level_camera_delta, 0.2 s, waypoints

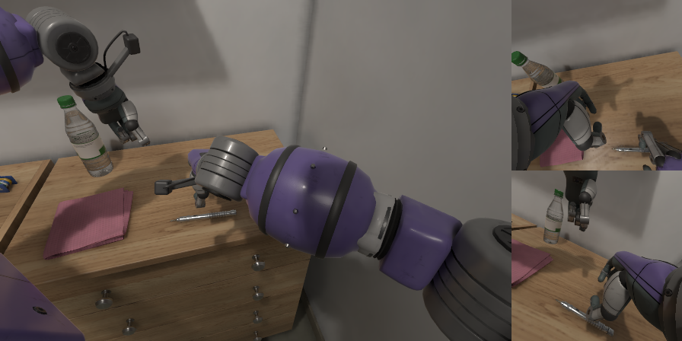R -125 369 378, -25 95 16, -24 -22 95, 18, tips 17 23 107, 17 70 108, 6 43 74, -10 41 66. L -227 296 432, 42 88 -23, 47 -43 -77, 10, tips 17 -29 106, 18 -65 107, 6 -43 74, -10 -40 66. Camera 453, 0 64 77, 100 0 0

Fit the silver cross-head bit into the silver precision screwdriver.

done
